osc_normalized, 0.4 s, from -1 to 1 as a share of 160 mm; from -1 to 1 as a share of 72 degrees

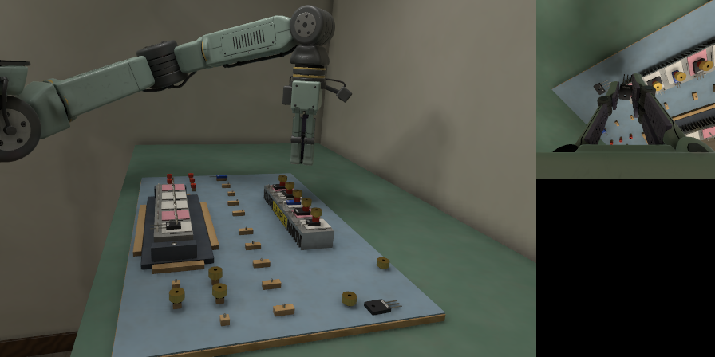R 733 -224 114, 0 0 -100, -75 -66 0, 20. Base. Camera 214 -783 292, 58 76 -29, 80 -60 5

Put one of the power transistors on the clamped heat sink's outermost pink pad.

[-0.324, 0.123, 0.003, -0.004, 0.000, -0.433, 0.77, 0.000, 0.000, 0.000]
